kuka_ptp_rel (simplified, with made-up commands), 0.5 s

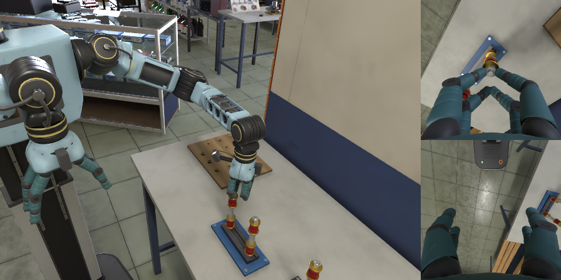R joints 100 20 -83 99 101 -99 -9, 412 -8 392, 0 0 -100, 0 100 0, 112, tips 19 -66 131, 19 66 131, -19 66 131, -19 -66 131. L joints 36 59 -36 87 65 -92 -49, 486 410 181, 0 0 -100, -44 90 0, 11, tips 19 13 130, 19 -14 130, -19 -6 130, -19 4 130. Torso joints 887. Base. Camera 883 -94 802, -60 57 -57, 67 74 3

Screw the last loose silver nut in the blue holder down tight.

L: PTP_REL {A1 0.70, A2 0.11, A3 -1.13, A4 0.23, A5 0.24, A6 0.41, A7 -9.95}
L: GRIP(0.0)
L: SET_thumb({thumb_x -0.6, thumb_y 0.1, thumb_z 1.4})
